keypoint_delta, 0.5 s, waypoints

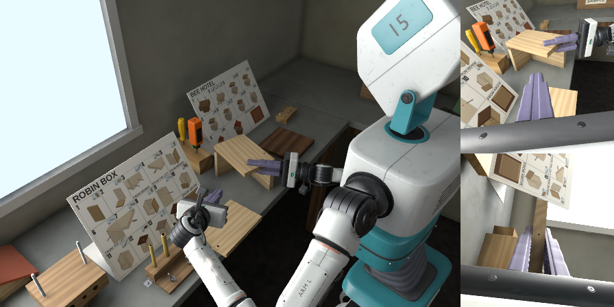R 63 845 1033, -98 -1 18, 1 -100 -1, 18. L -45 773 810, 26 37 89, 96 0 -29, 0. Base. Camera 985, -1 61 79, 100 1 0

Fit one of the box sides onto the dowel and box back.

R500511499500484502500520502 L500500500504501498495501501 B500500500
